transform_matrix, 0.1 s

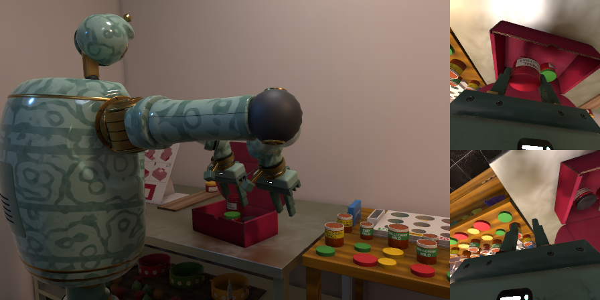R 448 -299 985, 41 8 -91, -11 99 4, 30. L 431 -113 978, 34 2 -94, -11 99 -1, 54. Base. Camera -266 -974 1273, 60 79 -12, 79 -61 -4
right matrix: -0.904 -0.108 0.414 0.448 -0.082 0.993 0.080 -0.299 -0.420 0.038 -0.907 0.985; gripper: 0.030
left matrix: -0.934 -0.111 0.339 0.431 -0.109 0.994 0.025 -0.113 -0.339 -0.014 -0.941 0.978; gripper: 0.054
base: 0.000 0.000 0.000

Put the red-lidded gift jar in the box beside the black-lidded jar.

right matrix: -0.904 -0.108 0.414 0.447 -0.082 0.993 0.080 -0.299 -0.420 0.038 -0.907 0.985
left matrix: -0.934 -0.111 0.339 0.432 -0.109 0.994 0.025 -0.113 -0.340 -0.013 -0.940 0.969; gripper: 0.044
